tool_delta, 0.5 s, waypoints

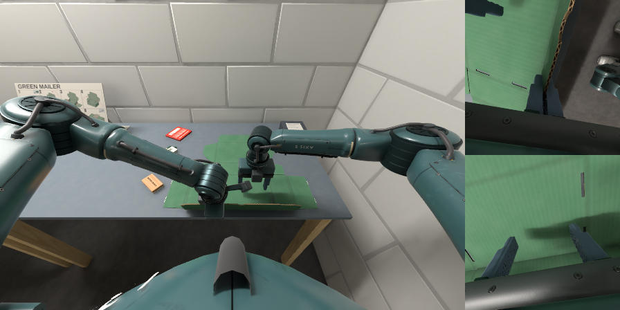R 74 461 343, -1 100 0, 100 1 0, 80. L -47 467 265, -1 97 26, -1 26 -97, 3. Base. Head 0 42. Camera 508, 0 67 74, 100 0 0

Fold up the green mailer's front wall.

R415613439525499500500 L500492506471501500498 B500500500
